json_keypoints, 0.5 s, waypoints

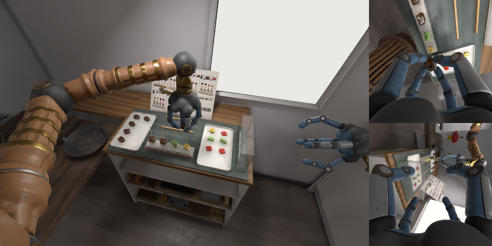R 561 -392 260, 12 94 -33, 73 14 67, 112, tips 0 -66 179, 66 0 179, 0 66 178, -66 0 178. L 642 73 222, 0 0 -100, 94 34 0, 27, tips 0 23 179, 26 0 179, 0 -23 179, -26 0 179. Base. Head 7 45. Camera 118 7 759, 70 9 -71, 12 -99 0
{"right": {"points": [547.1, -504.5, 299.2, 513.3, -401.3, 215.9, 609.5, -382.8, 303.9], "thumb": [0.0, -65.5, 178.6], "index": [65.8, 0.0, 178.7], "middle": [0.0, 65.8, 178.4], "ring": [-65.8, 0.0, 178.4]}, "left": {"points": [642.2, 72.4, 341.9, 664.4, 80.7, 222.0, 620.5, 64.9, 221.9], "thumb": [0.0, 23.0, 178.7], "index": [25.7, 0.0, 179.1], "middle": [0.3, -23.3, 179.2], "ring": [-26.4, -0.2, 179.0]}, "base": [0.0, 0.0, 0.000], "head": [0.121, 0.779]}

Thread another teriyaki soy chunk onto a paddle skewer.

{"right": {"points": [547.0, -504.8, 299.7, 513.3, -401.5, 216.6, 609.3, -383.1, 304.4], "thumb": [0.0, -65.2, 178.6], "index": [66.1, 0.0, 178.4], "middle": [0.0, 66.1, 178.4], "ring": [-66.1, 0.0, 178.4]}, "left": {"points": [635.8, 61.9, 343.9, 650.9, 67.1, 223.9, 620.5, 56.7, 224.0], "thumb": [0.0, 14.7, 174.5], "index": [12.7, 0.9, 174.0], "middle": [-1.6, -10.3, 172.2], "ring": [-12.9, -0.9, 173.1]}, "head": [0.128, 0.785]}
